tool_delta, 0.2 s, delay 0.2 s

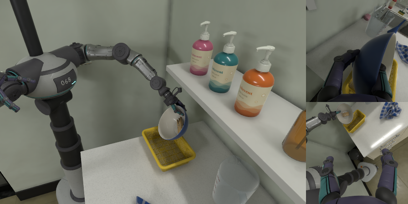R -365 310 463, 71 68 18, -12 37 -92, 83, tips 0 -50 96, 8 49 97, -8 49 97. L 143 505 635, 63 49 -60, -61 -17 -78, 0, tips 0 7 94, 8 1 95, -8 -4 96. Camera 658, 2 58 82, 100 -3 0

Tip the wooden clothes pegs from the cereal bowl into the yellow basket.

R500500499 L528508500508518560500t500482489i500513492m500527478
